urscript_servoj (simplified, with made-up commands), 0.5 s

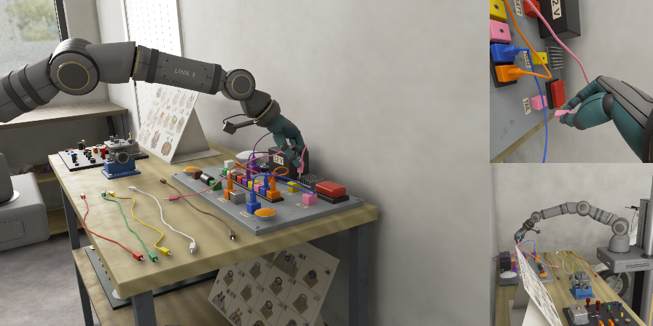R joints 32 61 23 49 -26 31 -42, 682 -250 113, 10 -50 -86, 94 33 -8, 0, tips 11 30 105, 14 47 106, 5 38 53. Torso joints 578. Base. Camera 135 -1035 378, 45 85 -26, 88 -48 -6
servoj([0.5581, 1.0633, 0.4081, 0.8574, -0.4473, 0.5399, -0.7267])
rq_move(255)
set_thumb([0.011, 0.030, 0.105])
set_index([0.014, 0.047, 0.106])
set_middle([0.005, 0.038, 0.053])
set_torso([0.578])
set_base([0.000, 0.000, 0.0000])

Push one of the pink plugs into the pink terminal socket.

servoj([0.5075, 1.1018, 0.2997, 0.8916, -0.4692, 0.3743, -0.5622])
set_thumb([0.013, 0.038, 0.103])
set_index([0.015, 0.038, 0.103])
